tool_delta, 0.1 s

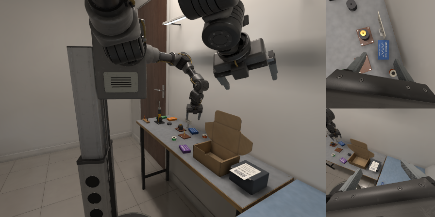R 240 48 484, 59 57 57, 79 -30 -53, 110. L 229 411 1237, -1 91 41, 100 1 -1, 78. Base. Camera 543, 0 26 97, 100 -1 0

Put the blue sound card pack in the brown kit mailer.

L516512528506505485500
